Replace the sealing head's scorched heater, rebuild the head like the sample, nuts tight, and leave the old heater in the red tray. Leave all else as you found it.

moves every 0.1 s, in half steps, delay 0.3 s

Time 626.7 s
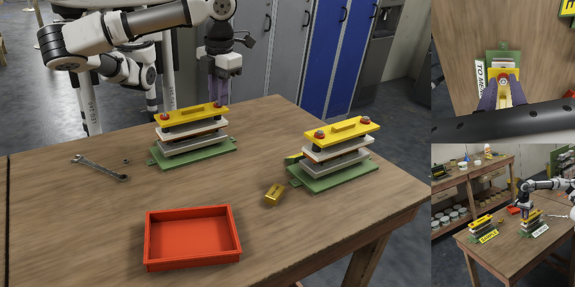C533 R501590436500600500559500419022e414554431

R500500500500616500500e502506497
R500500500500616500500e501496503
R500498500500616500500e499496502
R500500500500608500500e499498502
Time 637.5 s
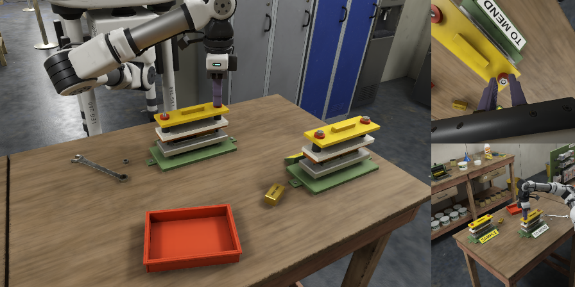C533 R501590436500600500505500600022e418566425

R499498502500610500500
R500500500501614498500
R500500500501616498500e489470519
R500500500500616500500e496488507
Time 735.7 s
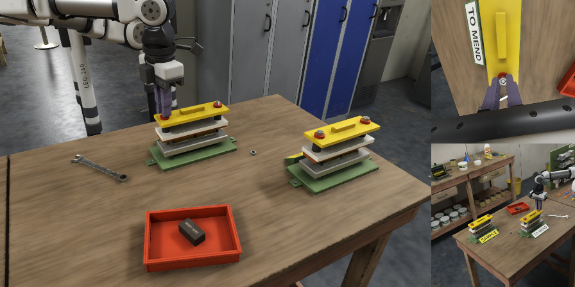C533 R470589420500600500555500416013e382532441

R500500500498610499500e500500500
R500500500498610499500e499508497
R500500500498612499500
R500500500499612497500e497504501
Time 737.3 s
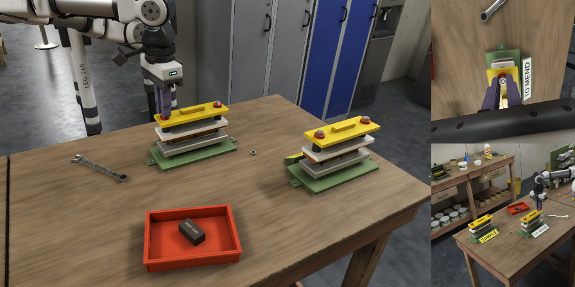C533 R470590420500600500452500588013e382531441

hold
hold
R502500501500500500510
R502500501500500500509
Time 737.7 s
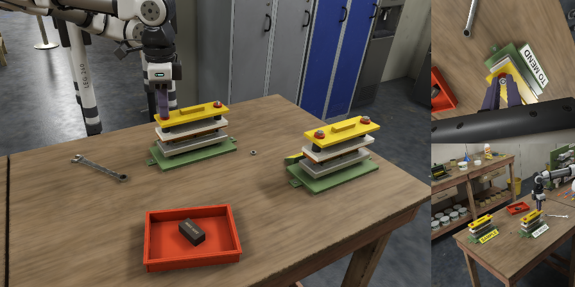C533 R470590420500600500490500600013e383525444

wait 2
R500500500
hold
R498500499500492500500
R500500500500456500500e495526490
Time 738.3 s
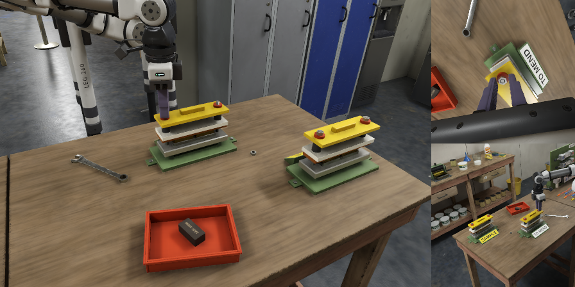C533 R470590420500600500490500600022e383525444

R500500500500414500500
R500500500502392501500
R500500500501388503500
R500500500500390500500
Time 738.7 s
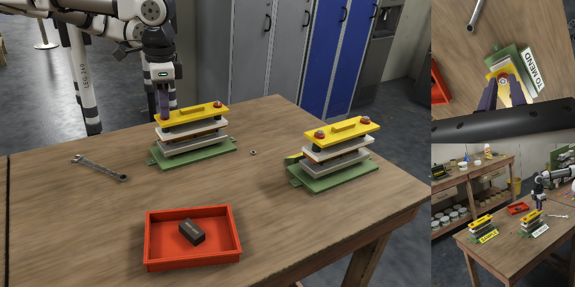C533 R470590420500600500470500595022e382527443

R500502500500390500500e498546485
R500500500500388500500
R500500500499388502500
R500500500499388502500
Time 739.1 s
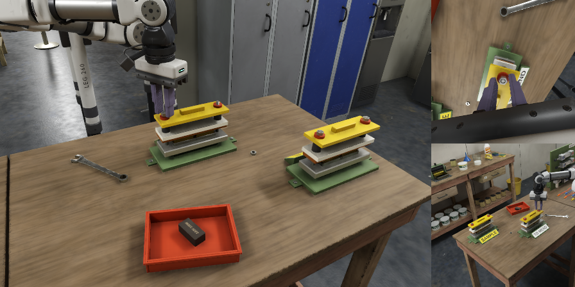C533 R470590420500600500411500545022e382536439

R500500500499388502500e502508497
R500500500502388501500
R500500500502388501500e502508497
R500502500500388500500e499498502
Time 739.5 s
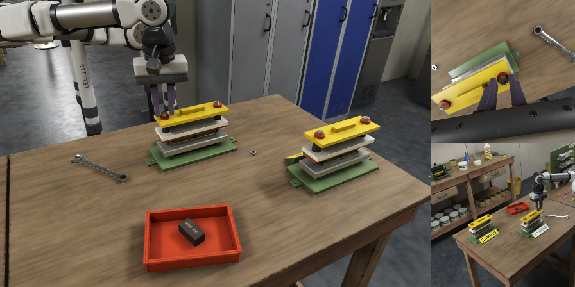C533 R470590420500600500406500466022e382544437

R500500500499388502500
R500498500499388502500e500498500
R500500500500388500500e498494503
R498500499500390500500
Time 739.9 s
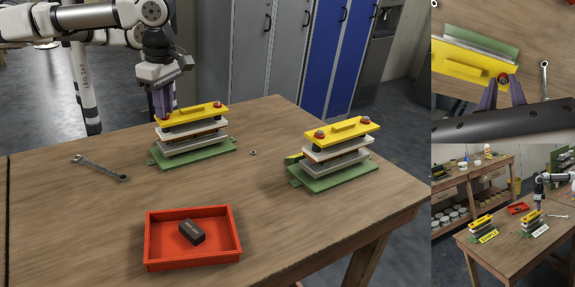C533 R470590420500600500459500409022e382545436

R500500500502388501500e500498500
R500500500501388503500e504500498
R500500500499388502500e501504498
R500500500500388500500e499498502
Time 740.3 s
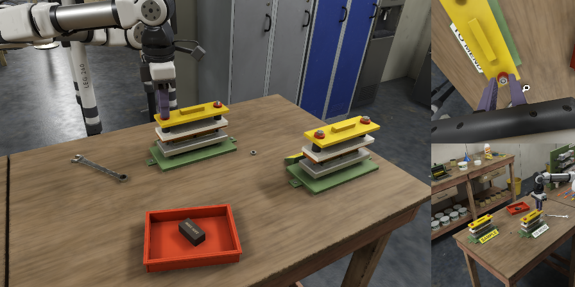C533 R470590420500600500537500407022e382545436

R500500500502388501500
R500500500502388501500e502494501
R500500500500388500500e498494503
R500500500499388502500
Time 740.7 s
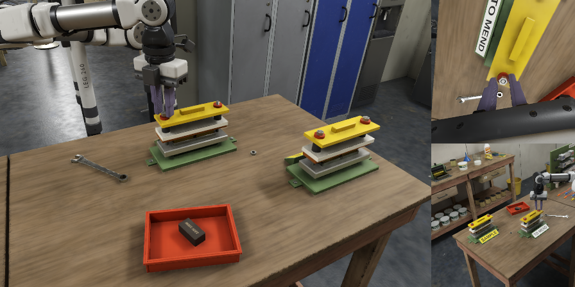C533 R470590420500600500593500463022e382545436

R500500500499396502500e500498500
R500500500500434500500e500478507
R500500500500474500500
hold
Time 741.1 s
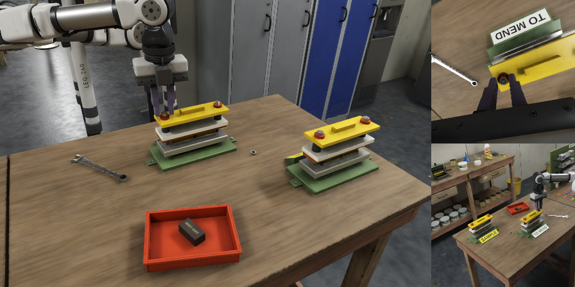C533 R470590420500600500591500541022e382545436

hold
R500500500500500500487
hold
hold
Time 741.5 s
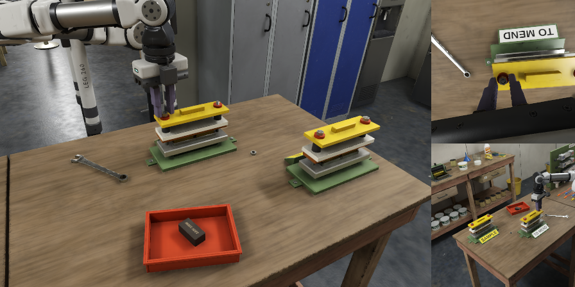C533 R470590420500600500581500559022e382543437

hold
hold
hold
R500500500500508500500
R500500500500546500500
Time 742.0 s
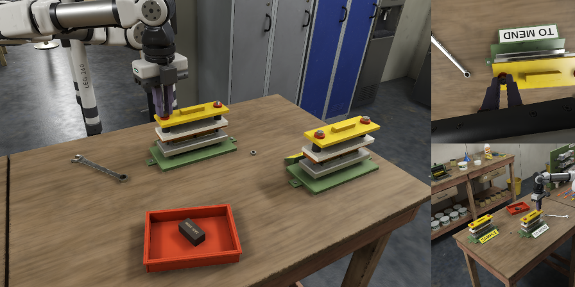C533 R470590420500600500581500559013e382543437

R500500500501586498500
R500500500501606498500
R500500500500610500500
R500500500500612500500
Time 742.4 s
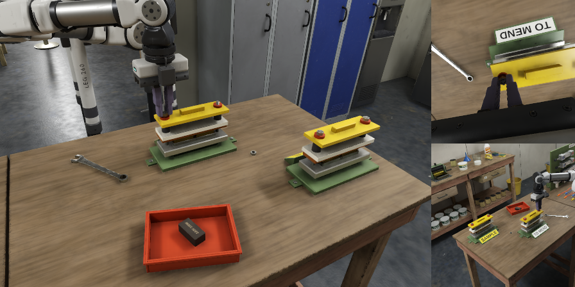C533 R470590420500600500592500540013e382542437

R500500500500612500500e501474510
R500500500498612499500e500488504
R500500500498612499500e500490504
R500500500499612497500e499500502
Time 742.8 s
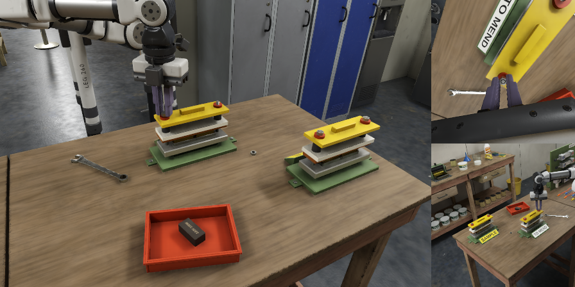C533 R470590420500600500593500462013e382534440

R500500500499612497500e499500502
R500500500499612497500e499508497
R500500500500612500500
R500500500500612500500e501502498
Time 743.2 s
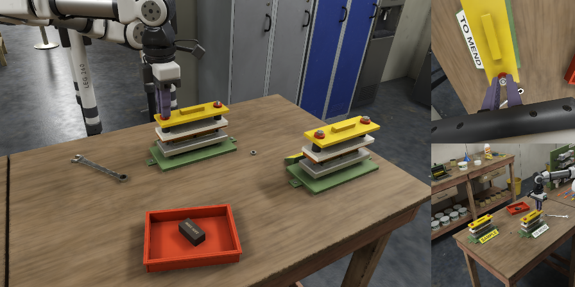C533 R470590420500600500537500407013e382532441

R500500500500612500500e500500500
R500500500498612499500e498512496
R500500500498612499500
R500500500499612497500e499500502
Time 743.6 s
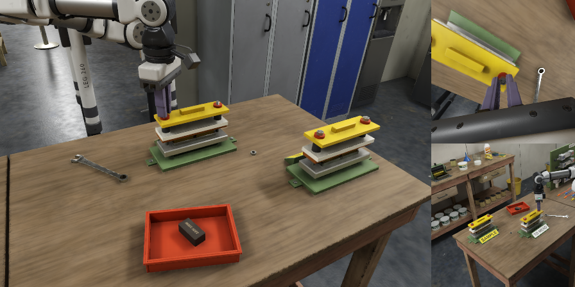C533 R470590420500600500459500409013e382532441

R500500500501612498500e500502500
R500500500501612498500e499510497
R500500500500612500500e501502498
R500500500500612500500e502494501
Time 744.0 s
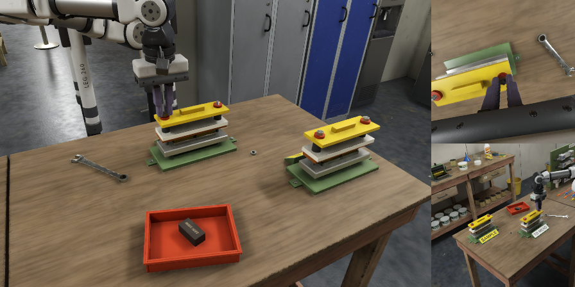C533 R470590420500600500406500467013e382532441

R500500500498612499500e500500500
R500500500498612499500
R500500500500612500500e498502499
R500500500501612498500e500500500
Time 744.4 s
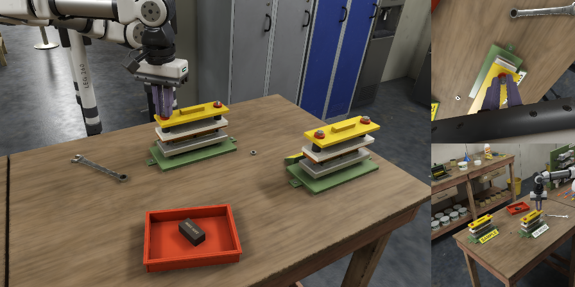C533 R470590420500600500411500545013e382532441

R502500501499604497500
R502500501498568499500
R500500500500528500500
hold
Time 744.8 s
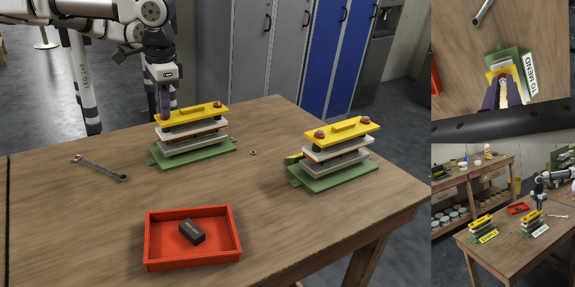C533 R470590420500600500470500595013e382532441

hold
R502500501500498500510
R502500501500498500509
hold
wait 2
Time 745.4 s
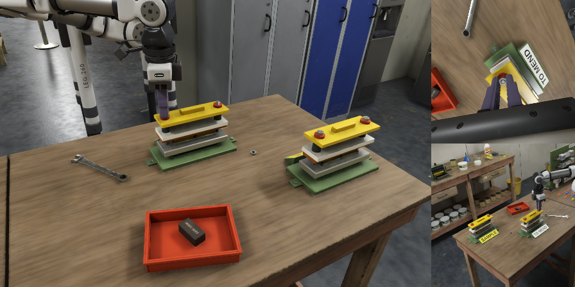C533 R470590420500600500491500600013e382528442

hold
R498500499500494500500
R498500499500456500500
R500500500500414500500e495540485
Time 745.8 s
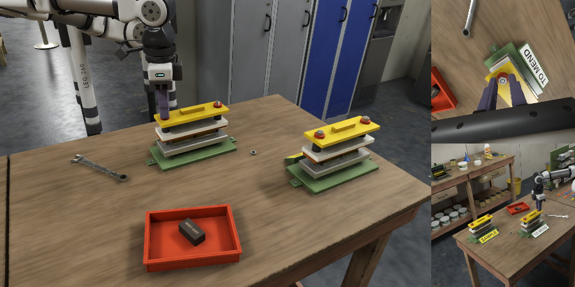C533 R470590420500600500490500600022e382528442

R500500500500392500500
R500500500501390503500
R500500500499388502500
R500500500500388500500e499544486
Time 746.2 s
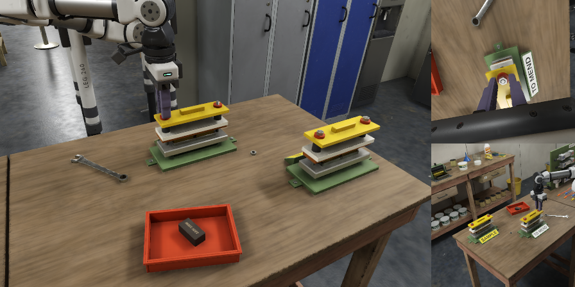C533 R470590420500600500452500588022e382532441

R498500499500388500500
R500500500499388502500
R502500501499388502500e503510495
R500502500499388502500e501504498
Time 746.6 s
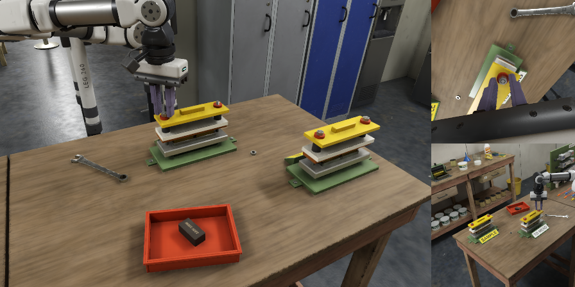C533 R470590420500600500403500526022e381541438

R498500499502390501500e501504498
R500500500502388501500e499494502
R500500500500388500500
R500500500499388502500e497500501
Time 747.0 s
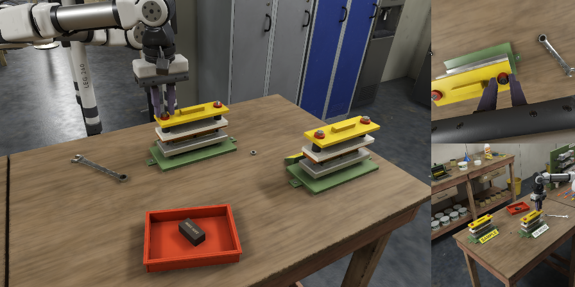C533 R470590420500600500414500448022e382545436

R500500500499388502500e499496502
R500500500500388500500
R500500500502388501500e499494502
R500500500502388501500
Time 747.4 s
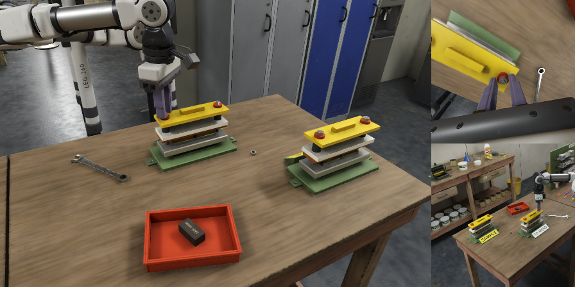C533 R470590420500600500478500402022e382545436

R500500500499390502500e501502498
R500502500500388500500e498494503
R500500500500388500500
R500498500500388500500e499498502
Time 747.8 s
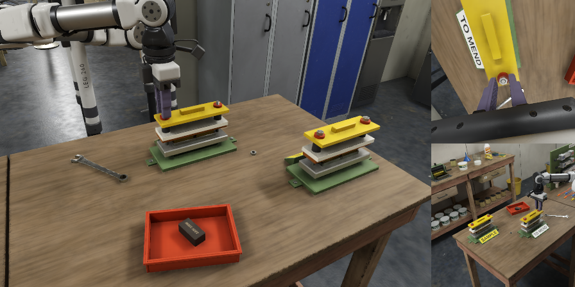C533 R470590420500600500555500417022e382545436

R500500500499388502500e503498499
R500500500501388503500e502504497
R500500500501388503500e500496500
R501500498500396500500e499496502
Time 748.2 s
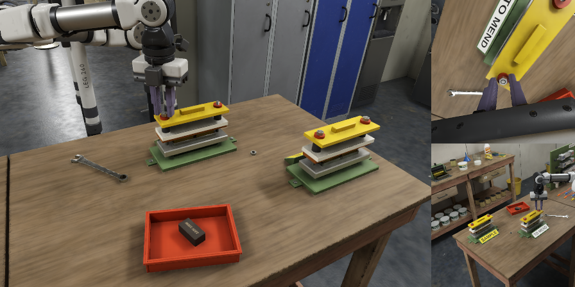C533 R470590420500600500598500482022e382545436

R500500500500434500500
R500500500500474500500
R500500500
hold
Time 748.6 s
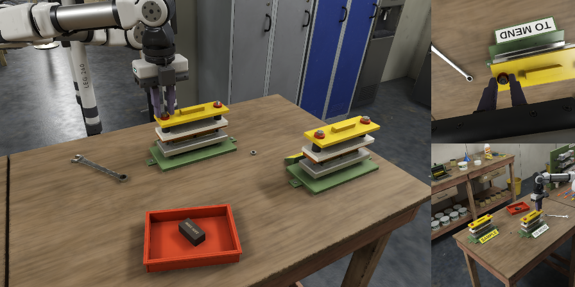C533 R470590420500600500584500554022e382545436

R500500500500500500487
hold
hold
hold
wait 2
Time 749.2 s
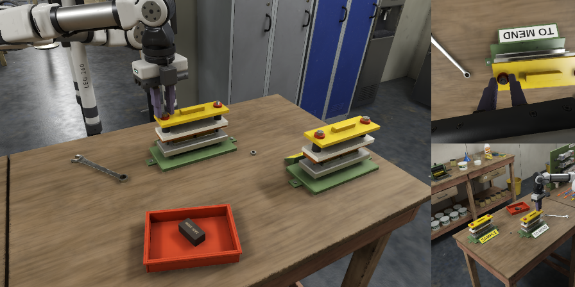C533 R470590420500600500581500558022e382545436

R500500500500508500500
R500500500500546500500
R500500500500586500500
R500500500500608500500
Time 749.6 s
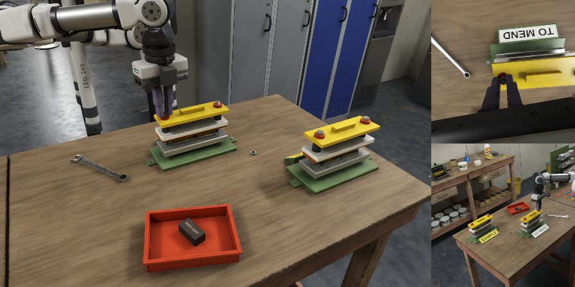C533 R470590420500600500582500558013e382545436

R500500500501612498500e497456517
R500500500499614497500
R500500500498614499500
R500500500500614500500e502478508
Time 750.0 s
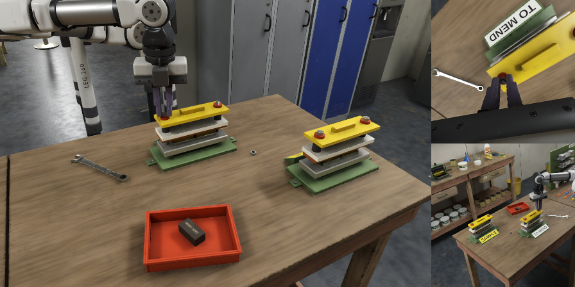C533 R470590420500600500600500501013e382540437

R500500500500612500500e502494501
R502500501500612500500e499494502
R502500501498614499500e500500500
R502500501499614497500e499500502
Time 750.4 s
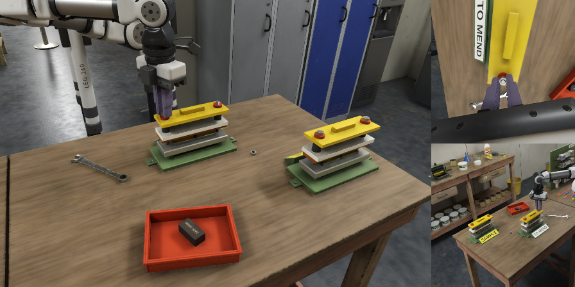C533 R470590420500600500569500427013e382532441

R500500500499612497500e498506499
R500500500499612497500
R500500500500614500500e501502498
R502500501500614500500e501500498
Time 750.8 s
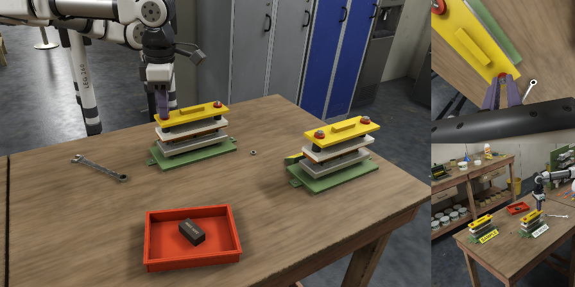C533 R470590420500600500494500400013e382532441

R502500501500614500500e499512495
R500500500498614499500e499498502
R500500500498614499500e499500502
R500500500498612499500e499498502
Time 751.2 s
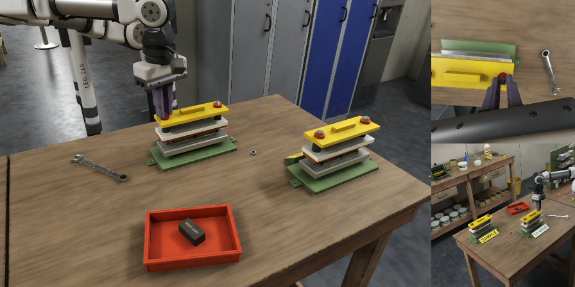C533 R470590420500600500423500436013e382532441

R500500500501612498500e499506497
R500500500499614497500e500502500
R500500500498606499500
R500500500500568500500
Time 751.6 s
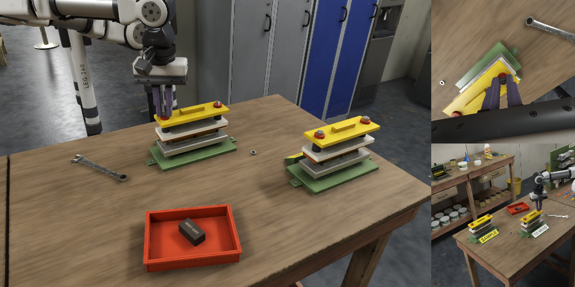C533 R470590420500600500401500511013e382532441

R500500500500528500500
hold
hold
R500490500500500500512e500510496
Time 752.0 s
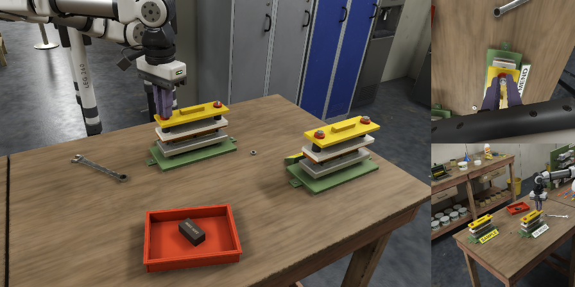C533 R470590420500600500425500566013e382530442

R502478501500498500500e501518491
R515456502500482500500e511520481
R532444505500460500500e530508474
R562456505500436500500e558506458
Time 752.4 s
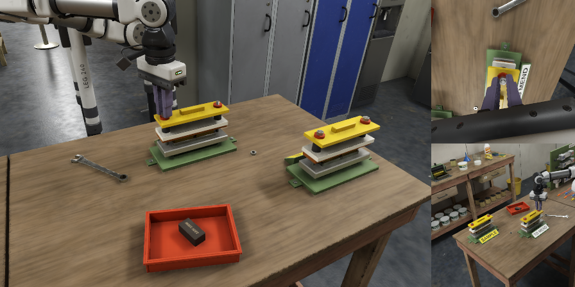C533 R470590420500600500425500566015e382531441

R586474508502420501500
R603496511502412501500e595502448
R606514511500412500500e599506453
R604530510498412499500
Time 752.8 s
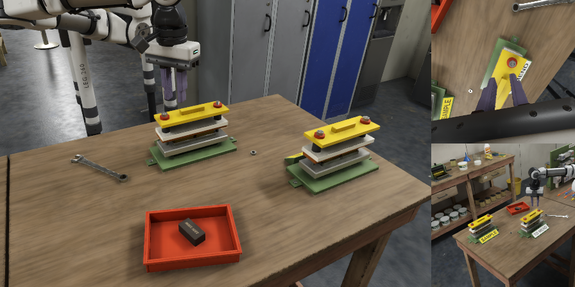C533 R479580421500600500407500537025e388533436

R600540509498410499500
R594552511500410500500
R588562509500410500500
R577574507500410500500
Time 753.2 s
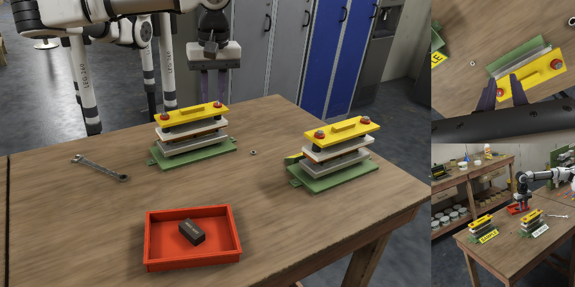C533 R501583423500600500403500474025e409535426

R567582506498412499500
R552588503498412499500
R536588503501416498500
R518570502500432500500
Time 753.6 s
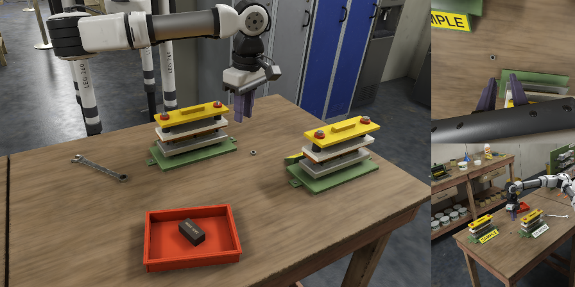C533 R518597425499600500439500421025e427544420

R507548500498454499500
R503524499498478499500
hold
hold
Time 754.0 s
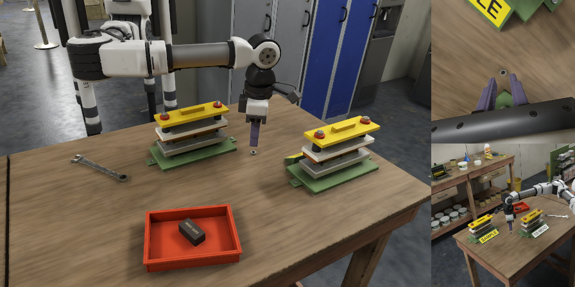C533 R525613426499600500489500401025e435555418

hold
R498510499
R498524499e498520499
R500530500
R500526500
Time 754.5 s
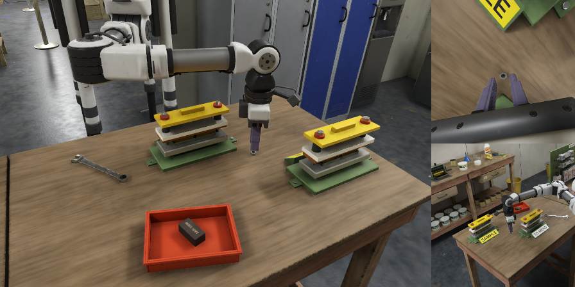C533 R525616426500600500494500400025e435556418

R500514500500498500500
hold
hold
R500500500500500500484
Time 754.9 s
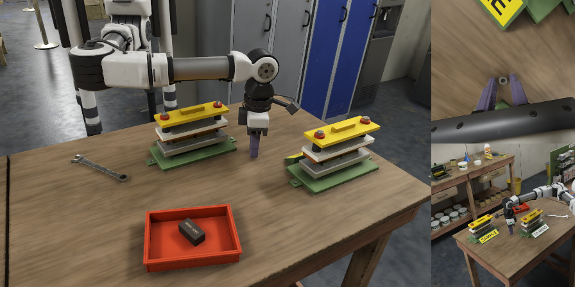C533 R525621426500600500494500400025e435560418

hold
hold
hold
hold
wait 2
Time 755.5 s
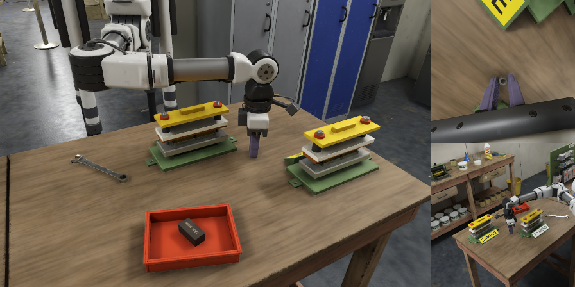C533 R525621426500600500495500400013e435560418

R500494500500500500496
R500486500500498500500
R500466500500478500500
R499448502500452500500
R497434501500424500500
R496432502500404500500
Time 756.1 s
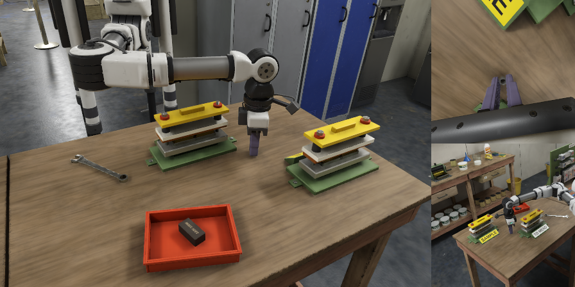C533 R525620426500600500495500400013e435560418

R493432503501396503500
R492434505501394503500
R490434505500394500500
R485434505500392500500e488470504
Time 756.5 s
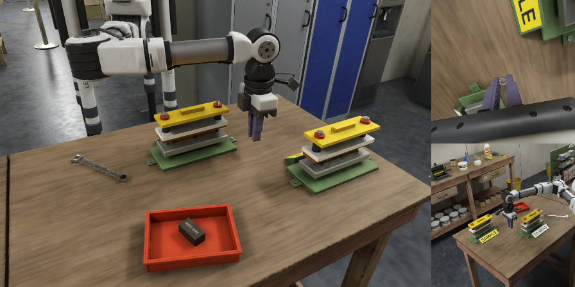C533 R524608426500600500544500410013e434554418

R481436507499392502500e489458507
R479438511499392502500e482448510
R472442516499394502500e472454511
R461448518502394501500e466468510
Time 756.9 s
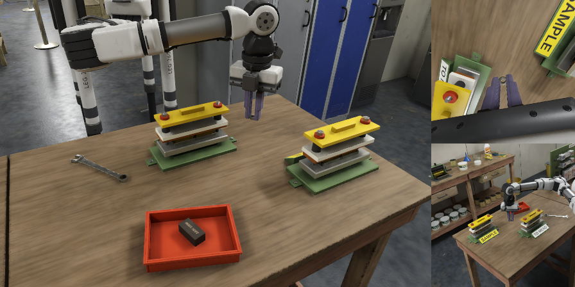C533 R522594427500600500594500465013e433548419

R451464522501392503500e456474511
R445480525499392502500e451492508
R444500527499394502500e447494510
R447518526502400501500e448506508
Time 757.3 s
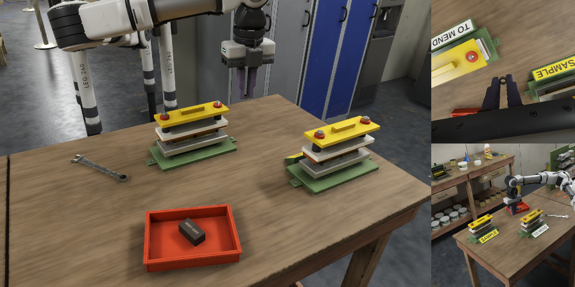C533 R516581430500600500591500541013e428540421

R458528519501420503500e461522502
R474528512502446501500
R488518504500474500500
R496506502500492500500
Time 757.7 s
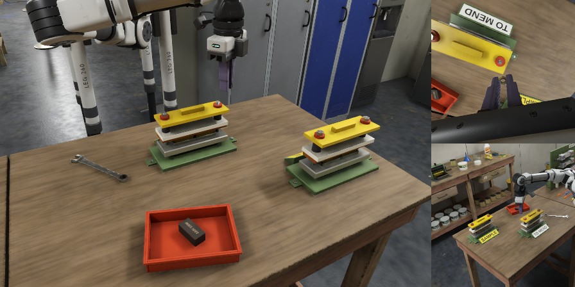C533 R505580435500600500539500592013e417538423

hold
hold
R501514498
R501528498
